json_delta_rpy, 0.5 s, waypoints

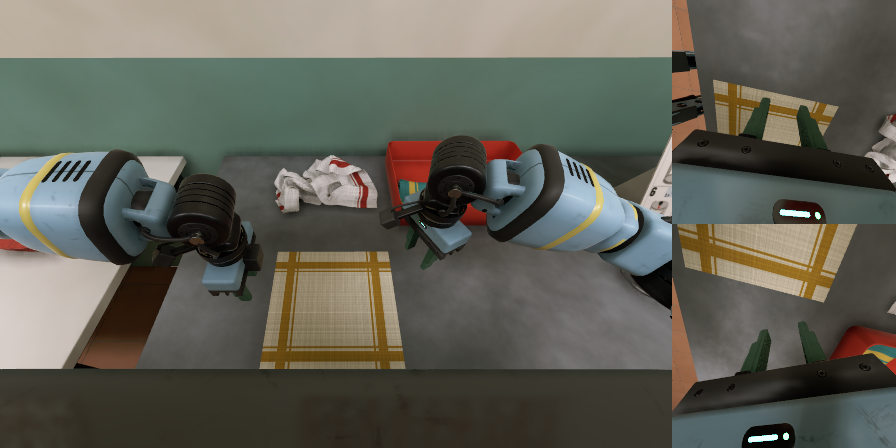R 429 -162 125, 0 0 -100, 89 45 0, 40. L 373 167 109, 0 1 -100, 100 0 0, 39. Base. Head 0 52. Camera 160 0 562, 62 0 -79, 0 -100 0

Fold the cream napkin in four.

{"right": {"position": {"x": -45.3, "y": 54.0, "z": -49.8}, "rotation": {"roll": 0.2, "pitch": 0.1, "yaw": -20.1}}, "left": {"position": {"x": -0.1, "y": -41.7, "z": -39.4}, "rotation": {"roll": -0.1, "pitch": 0.0, "yaw": -0.1}}}
